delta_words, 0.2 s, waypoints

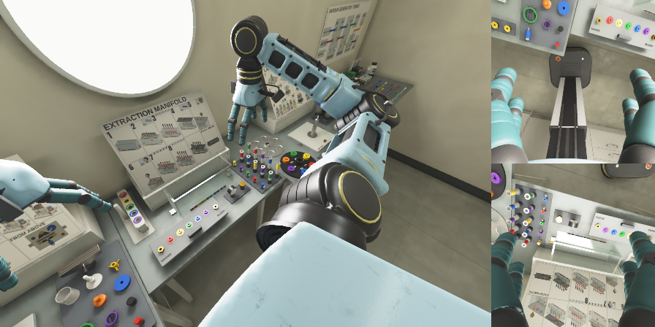R 10 313 458, 0 100 0, -52 0 -85, 112, tips 19 -66 131, 19 66 131, -19 66 131, -19 -66 131. L -292 281 126, 0 100 0, 52 0 85, 112, tips 19 66 131, 19 -66 131, -19 -66 131, -19 66 131. Base. Head -59 45. Camera 730, 0 71 70, 100 0 0

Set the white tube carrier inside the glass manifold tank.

R right 1 tipaway 0 L right 1 up 1 tipaway 0 B533451444
